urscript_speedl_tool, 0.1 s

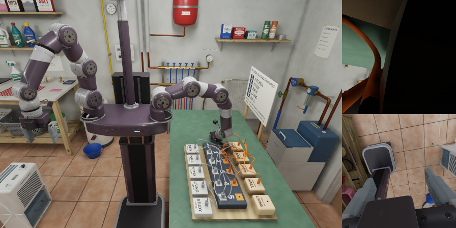R -554 505 675, 0 100 0, -100 0 -1, 94. L 310 801 1124, -16 66 73, -98 0 -22, 20. Base. Camera 823, 1 48 88, 100 -1 0

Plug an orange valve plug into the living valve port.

speedl(in_tool([0.000, 0.000, 0.000, 0.00, 0.00, 0.00]), a=5) # right
rq_move(0) # right
speedl(in_tool([0.004, -0.004, -0.003, 0.00, 0.00, 0.00]), a=5) # left
rq_move(255) # left
set_base([0.000, 0.000, 0.00])
